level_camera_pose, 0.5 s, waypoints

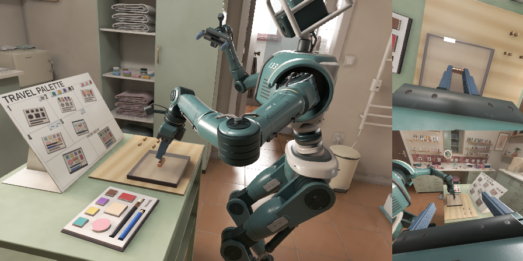R 66 47 1199, -36 24 -90, -91 -29 29, 110. L -85 393 765, -30 95 6, 20 0 98, 25. Base. Camera 460, 3 37 93, 100 -8 0
R516512550464524410409471529110 L479598441470595506520500598025 B500500500

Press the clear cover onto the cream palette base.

L479604441470595506520500598057
